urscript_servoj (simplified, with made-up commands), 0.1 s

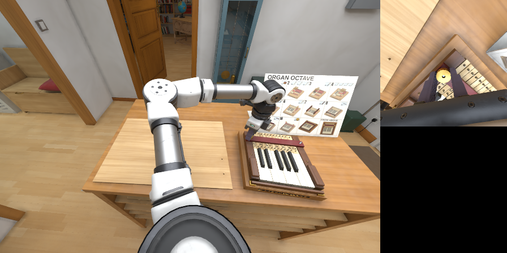R joints -24 104 92 104 77 85 -131, 676 -236 986, 0 0 -100, 79 -62 0, 27. Torso joints 665. Base. Camera 251 6 1459, 70 5 -71, 7 -100 0
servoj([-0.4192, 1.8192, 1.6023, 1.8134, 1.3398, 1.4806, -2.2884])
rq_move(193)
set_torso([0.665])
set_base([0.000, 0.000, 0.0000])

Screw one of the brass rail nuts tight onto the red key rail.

servoj([-0.4213, 1.7792, 1.5704, 1.8139, 1.3704, 1.5183, -1.7552])
rq_move(255)
set_base([0.000, 0.000, -0.0002])
